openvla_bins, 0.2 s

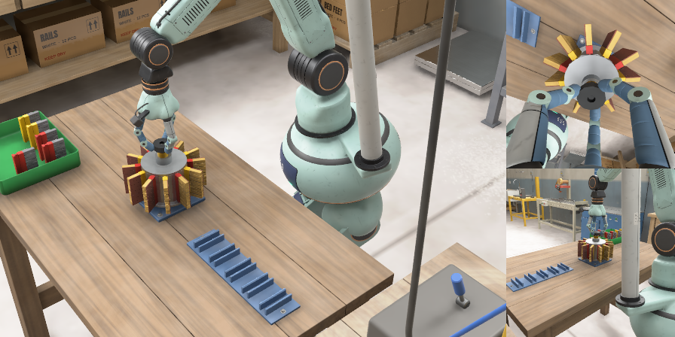R -216 -61 1673, 2 80 60, -57 -48 67, 36, tips 0 -25 146, 27 6 145, -17 19 146. Base. Camera 1120, 0 -80 -60

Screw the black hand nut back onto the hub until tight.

128 128 128 128 163 154 38 128 128 128 127 130 128 126 125 128 128 128 128
